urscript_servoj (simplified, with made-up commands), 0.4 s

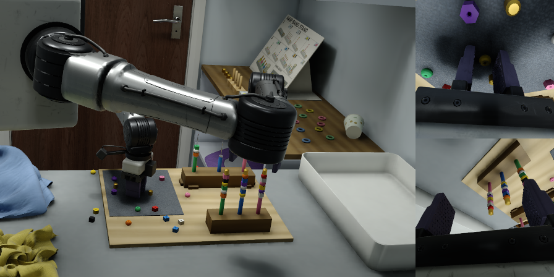R joints 84 45 -93 110 83 -85 20, 491 -199 246, 0 0 -100, -70 71 0, 94. L joints 47 34 -95 118 45 -84 49, 308 96 30, 0 0 -100, 65 76 0, 28. Torso joints 408. Base. Camera -179 -1295 831, 41 82 -39, 91 -40 11
right: servoj([1.4614, 0.7901, -1.6207, 1.9122, 1.4503, -1.4762, 0.3501])
right: rq_move(0)
left: servoj([0.8249, 0.5871, -1.6496, 2.0649, 0.7861, -1.4601, 0.8466])
left: rq_move(180)
set_torso([0.408])
set_base([0.000, 0.000, 0.0000])

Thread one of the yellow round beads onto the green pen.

right: servoj([1.4594, 0.7901, -1.6221, 1.9121, 1.4476, -1.4741, 0.3503])
left: servoj([0.8308, 0.5858, -1.6653, 2.0566, 0.7837, -1.4455, 0.8520])
set_torso([0.410])
set_base([0.000, 0.000, 0.0001])
